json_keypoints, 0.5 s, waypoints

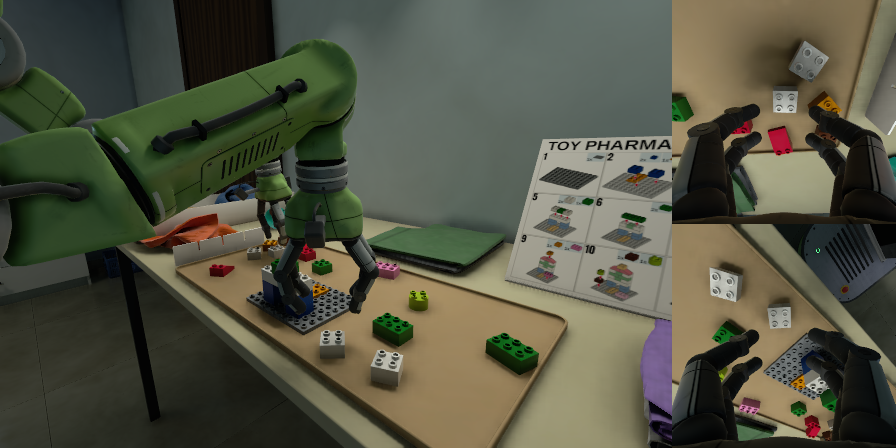R 369 -143 835, 9 10 -99, -72 70 0, 54, tips 18 -35 147, 18 35 147, -18 35 147, -18 -35 147. L 525 223 818, 14 -1 -99, 4 100 0, 54, tips 18 35 146, 18 -35 147, -18 -35 147, -18 35 147. Base. Camera 118 -455 1031, 63 74 -24, 75 -66 -3
{"right": {"points": [357.8, -155.6, 953.7, 395.7, -169.4, 834.8, 342.6, -117.5, 835.0], "thumb": [18.3, -35.1, 146.5], "index": [18.4, 35.1, 146.7], "middle": [-18.4, 34.8, 146.6], "ring": [-18.4, -35.2, 146.6]}, "left": {"points": [508.1, 223.3, 936.4, 526.1, 259.6, 817.6, 523.0, 185.7, 817.6], "thumb": [18.4, 34.9, 146.4], "index": [18.4, -35.0, 146.7], "middle": [-18.4, -35.1, 146.8], "ring": [-18.4, 34.9, 146.7]}, "base": [0.0, 0.0, 0.000]}

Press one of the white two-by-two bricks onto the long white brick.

{"right": {"points": [355.9, -162.9, 936.6, 394.9, -174.9, 817.9, 340.1, -125.4, 817.8], "thumb": [18.4, -35.0, 146.6], "index": [18.4, 35.1, 147.0], "middle": [-18.4, 34.6, 146.7], "ring": [-18.4, -35.1, 146.9]}, "left": {"points": [508.1, 223.4, 936.3, 526.2, 259.8, 817.4, 523.0, 185.6, 817.4], "thumb": [18.4, 34.5, 146.1], "index": [18.4, -35.6, 146.3], "middle": [-18.4, -35.3, 146.9], "ring": [-18.4, 35.3, 146.3]}}
